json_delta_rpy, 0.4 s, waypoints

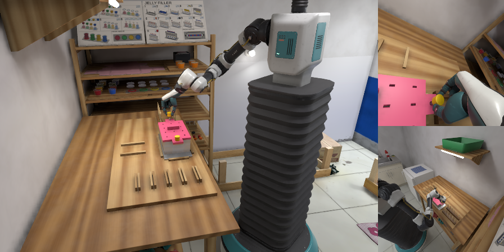R 327 -485 143, 0 0 -100, 46 -89 0, 7, tips 16 31 124, 16 62 125, 7 45 63, -10 43 55, -22 42 51. Base. Camera 1171 526 630, -64 -66 -39, -71 70 -2

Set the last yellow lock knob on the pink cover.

{"arm": {"position": {"x": 1.9, "y": -0.1, "z": -0.4}, "grip": 0.00, "thumb": {"thumb_x": 2.0, "thumb_y": 15.0, "thumb_z": -4.3}, "index": {"index_x": 1.5, "index_y": -13.2, "index_z": -4.6}, "middle": {"middle_x": 0.0, "middle_y": 0.1, "middle_z": 0.1}, "ring": {"ring_x": -0.1, "ring_y": 0.2, "ring_z": -0.3}, "little": {"little_x": 0.3, "little_y": 0.0, "little_z": 0.0}}, "base": {"forward": -0.1, "left": -0.1, "turn_left": 0.0}}
